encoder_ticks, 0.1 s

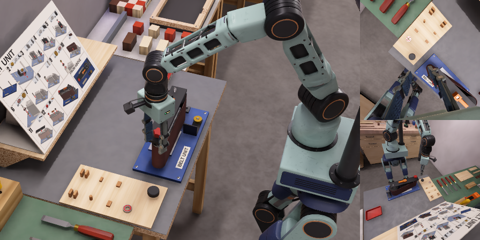R joints -42 26 -25 106 14 52 131, 467 175 188, 0 1 -100, 86 -50 0, 52. Torso joints 404. Base. Camera 96 1234 1400, 19 -68 -71, -95 -30 3
1575,2338,1766,3249,2204,2634,3534,52,404,0,0,2048

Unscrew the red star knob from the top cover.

1569,2338,1723,3248,2220,2650,3659,52,404,0,0,2048
